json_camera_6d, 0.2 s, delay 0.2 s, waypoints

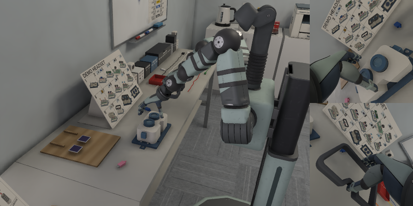R 92 -80 1516, -3 89 46, -94 -19 29, 73, tips 12 -4 104, 18 82 105, 3 82 105, -11 82 102. L -15 50 1279, -5 89 45, 93 20 -31, 81, tips 13 10 103, 18 -89 104, 3 -89 105, -11 -90 102. Base. Camera 752, 3 -88 -47
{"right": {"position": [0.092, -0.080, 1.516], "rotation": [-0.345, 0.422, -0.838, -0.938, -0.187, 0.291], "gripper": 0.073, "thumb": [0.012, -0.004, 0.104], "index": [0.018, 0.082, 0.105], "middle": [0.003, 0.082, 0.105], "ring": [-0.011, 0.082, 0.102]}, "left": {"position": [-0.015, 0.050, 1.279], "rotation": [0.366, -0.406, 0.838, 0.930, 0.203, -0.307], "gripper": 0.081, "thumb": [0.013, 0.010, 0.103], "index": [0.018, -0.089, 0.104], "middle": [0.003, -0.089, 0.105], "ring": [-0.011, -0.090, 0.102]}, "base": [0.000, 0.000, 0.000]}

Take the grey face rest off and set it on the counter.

{"right": {"position": [0.106, -0.082, 1.559], "rotation": [-0.359, 0.425, -0.831, -0.932, -0.197, 0.303], "gripper": 0.058, "thumb": [0.012, 0.015, 0.105], "index": [0.018, 0.072, 0.106], "middle": [0.003, 0.076, 0.105], "ring": [-0.010, 0.078, 0.103]}, "left": {"position": [-0.014, 0.055, 1.285], "rotation": [0.365, -0.411, 0.835, 0.930, 0.203, -0.306], "gripper": 0.081, "thumb": [0.013, 0.010, 0.103], "index": [0.018, -0.089, 0.104], "middle": [0.003, -0.089, 0.105], "ring": [-0.011, -0.090, 0.102]}, "base": [0.001, 0.001, -0.001]}
